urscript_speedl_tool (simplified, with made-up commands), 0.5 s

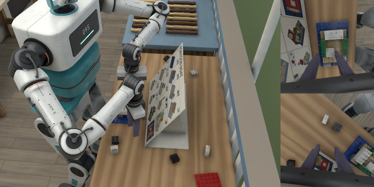R -41 977 757, -3 100 -1, -38 -1 92, 48. L -46 986 967, 1 100 0, -100 1 1, 49. Base. Camera 1067, -1 71 70, 100 1 0

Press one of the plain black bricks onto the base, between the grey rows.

right: speedl(in_tool([-0.011, -0.208, 0.023, -0.07, 0.05, 1.41]), a=5)
right: rq_move(153)
left: speedl(in_tool([0.224, 0.079, 0.007, 0.00, -0.01, -0.10]), a=5)
left: rq_move(156)
set_base([0.000, 0.000, 0.000])
